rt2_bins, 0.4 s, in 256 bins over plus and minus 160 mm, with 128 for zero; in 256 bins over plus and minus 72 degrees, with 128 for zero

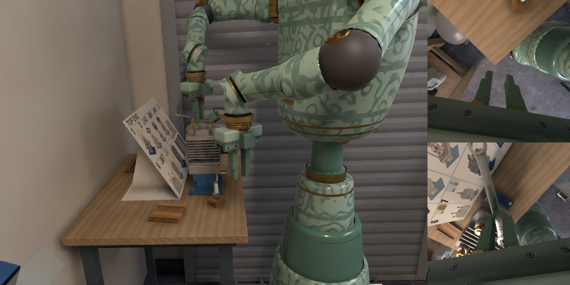R 355 -243 230, -1 0 -100, -87 -50 1, 14. L 351 127 161, 0 0 -100, -97 -24 0, 22. Base. Camera 624 828 485, -27 -91 -31, -95 30 -4

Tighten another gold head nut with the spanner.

0 124 132 127 129 127 130 255 128 128 128 128 128 128 203 128 128 128
